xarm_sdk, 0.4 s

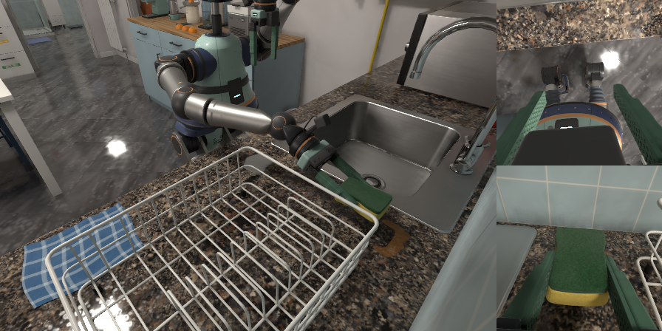R 811 -261 980, 94 1 -34, 0 -100 -1, 53. L 342 -58 1119, 0 0 -100, 0 -100 0, 80. Camera 957 -718 1380, -58 55 -61, 69 72 -1
right.set_servo_cartesian([811.1, -261.2, 979.9, -177.5, -70.2, -2.2])
right.set_gripper_position(565)
left.set_servo_cartesian([342.0, -57.9, 1119.4, 180.0, -0.1, 0.0])
left.set_gripper_position(850)

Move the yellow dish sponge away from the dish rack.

right.set_servo_cartesian([795.3, -260.3, 980.1, -176.5, -69.0, -3.1])
right.set_gripper_position(538)
left.set_servo_cartesian([343.8, -44.4, 1119.1, 180.0, -0.1, 0.0])
